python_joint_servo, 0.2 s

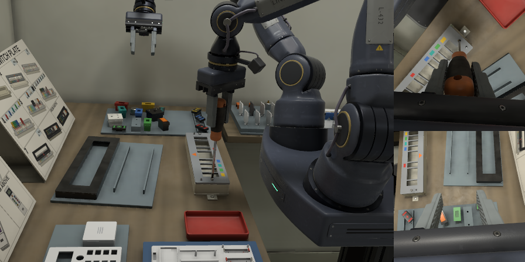R joints 45 36 31 57 3 97 73, 499 -379 265, 1 67 -75, 100 -1 0, 49. L joints -94 46 -72 112 28 64 138, 320 7 197, -1 0 -100, 79 62 0, 33. Torso joints 505. Base. Camera 481 869 529, -12 -91 -38, -99 10 7
right.servo_j([0.789, 0.632, 0.550, 0.996, 0.048, 1.698, 1.268])
right.gripper.move(0.049)
left.servo_j([-1.633, 0.799, -1.253, 1.960, 0.491, 1.110, 2.400])
left.gripper.move(0.033)
torso.move(0.505)
base.move(0.000, 0.000, 0.000)

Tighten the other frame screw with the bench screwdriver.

right.servo_j([0.787, 0.632, 0.550, 0.995, 0.048, 1.699, 1.270])
left.servo_j([-1.594, 0.739, -1.176, 1.962, 0.417, 1.075, 2.268])
left.gripper.move(0.000)
